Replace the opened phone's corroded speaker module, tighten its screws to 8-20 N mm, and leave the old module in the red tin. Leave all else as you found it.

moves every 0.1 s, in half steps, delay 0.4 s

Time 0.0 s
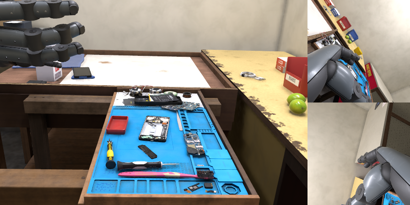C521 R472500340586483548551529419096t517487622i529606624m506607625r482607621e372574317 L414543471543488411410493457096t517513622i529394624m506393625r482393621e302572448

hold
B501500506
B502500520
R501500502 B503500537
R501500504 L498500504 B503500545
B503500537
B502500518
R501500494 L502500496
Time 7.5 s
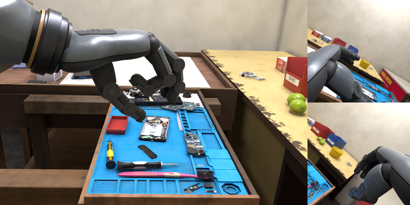C521 R503530337548585521578448533031t517523624i526571625m506571624r487540566e390501263 L445538464555529422418537455096t517513622i529394623m506393625r487460567e324570461

L571420383588502450500e585448527
L558416370592504442500e584440525
L541418358597508436500e583434524
L524424346602512429500e580426521
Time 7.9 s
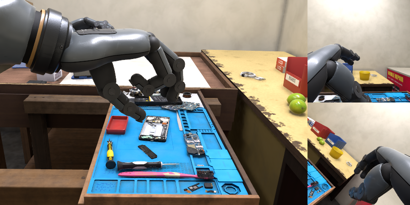C521 R503530337548585521578448533031t517523624i526571625m506571624r487540566e390501263 L466527446565551444431571485096t517513622i529394623m506393625r487460567e342562468

L505434338604516422500e575416517
L485450336606520418500e568410515
L470472343607524416500e561408510
L462494359602526417500e552414505
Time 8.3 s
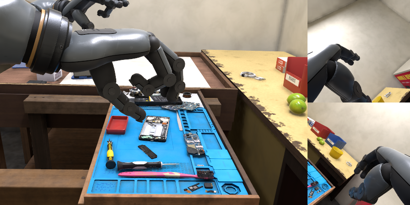C521 R503530337548585521578448533031t517523624i526571625m506571624r487540566e390501263 L478509419586545478468583545096t517513622i529394623m506393625r487460567e360548473

L458512380596528421500
L458528398588526428500
L460540417581526431500e528442490
L465550433577526436500e526452485
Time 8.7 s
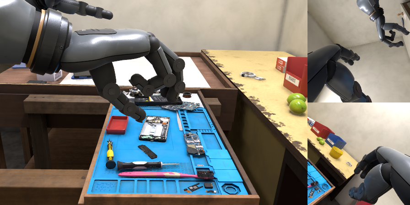C521 R503530337548585521578448533031t517523624i526571625m506571624r487540566e390501263 L475499385599501483516528595096t517513622i529394623m506393625r487460567e373529475

L472560446574524442500e525454483
L480568455573522444500e522456483
L481574464576524445500e521456481
L486580473581524444500e519454479
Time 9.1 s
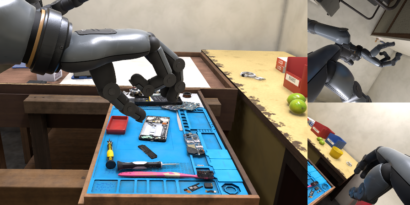C521 R503530337548585521578447533031t517523624i526571625m506571624r487540566e390501263 L466505364584469455528454584096t517513622i529394623m506393625r487460567e380517474

L488586482584528441500e523446471
L489588489591534441500e520438467
L485592497602542435500e522430460
L487588510609548434500e520420451
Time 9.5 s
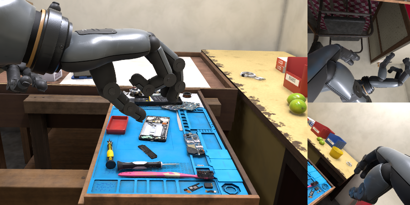C521 R503530337548585521578448533031t517523624i526571625m506571624r487540566e390501263 L461520354560472425508409541096t517513622i529394623m506393625r487460567e384507469

L491576525610552439500
L499560541606550444500
L508544552600546449500
L516526559593542457500
